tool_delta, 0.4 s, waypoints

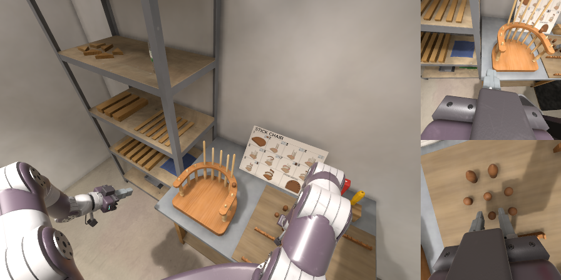R 373 935 381, 24 90 35, 82 0 -57, 34. L -342 699 423, 53 57 63, 75 3 -66, 0. Base. Camera 1774, 0 69 73, 100 0 0

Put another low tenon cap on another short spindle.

R486499527500500500500 L500500500500500500501 B500500500
